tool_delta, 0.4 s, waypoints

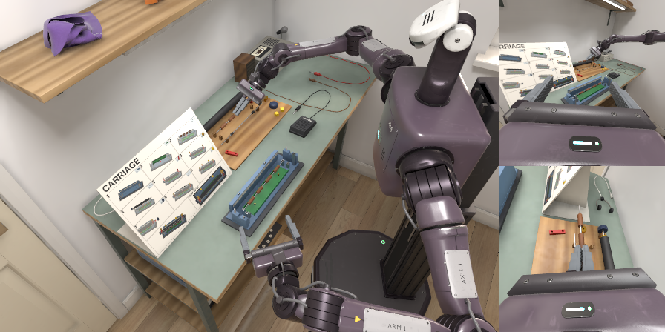R -99 903 1099, -63 59 -50, -77 -38 51, 2. L -1 763 476, -24 10 97, 97 -1 25, 110. Base. Camera 1032, -4 75 67, 100 5 0

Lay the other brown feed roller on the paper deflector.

R578441507509500510498 L500500500 B500500500
